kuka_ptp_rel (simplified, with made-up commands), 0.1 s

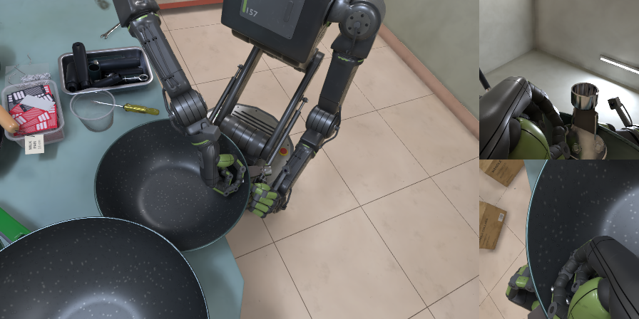R joints 100 5 -123 80 125 -22 84, 475 164 82, -43 77 -48, 77 3 -63, 0, tips 18 39 106, 19 50 107, 7 44 66, -10 41 59, -21 40 54. L joints 9 9 -10 61 2 78 88, 476 175 81, 37 -75 55, -41 -66 -63, 0, tips 17 -40 106, 19 -51 107, 7 -44 67, -10 -42 60, -21 -41 54. Torso joints 275. Camera 849 244 750, -53 -15 -83, -48 86 16

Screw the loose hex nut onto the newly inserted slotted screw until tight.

L: PTP_REL {A1 -1.55, A2 0.39, A3 -0.34, A4 2.74, A5 0.82, A6 -3.59, A7 1.71}
